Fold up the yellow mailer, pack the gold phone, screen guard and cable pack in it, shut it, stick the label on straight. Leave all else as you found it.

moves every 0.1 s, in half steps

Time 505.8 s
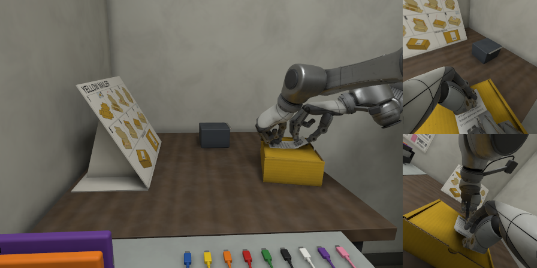C515 R579555447461591510410460518019t516533634i526567635m507568635r489543571e681534501 L561558452539581543592470473000t517457634i525446635m506452630r489455565e613490350

hold
R499500496
R501500496t500501500
R506498497
R508498499
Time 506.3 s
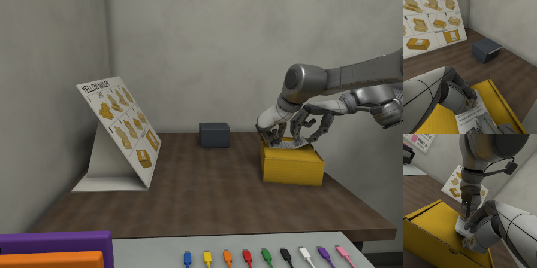C515 R580555446460591510410459518019t516533634i526567635m507568635r489543571e681534501 L561558452539581543592470473000t517457634i525446635m506452630r489455565e613490351

R510500498t500501500
R510500498
hold
Lt500498498
hold
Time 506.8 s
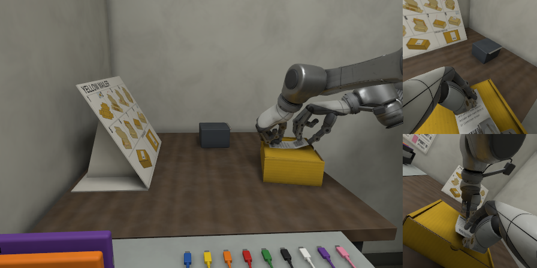C515 R581555446460591510410459518018t516534634i526567635m507568635r489543571e682534501 L561558452539581543592470473000t517457634i525446635m506452630r489455565e613490351

Lt500498499
R508500497t501504500i500496500m500497500
R517498495t501505500i500495500m500495500
R526496495501500504500t501505500i499494500
R528490495501500508500t501505500i499494500m500495500
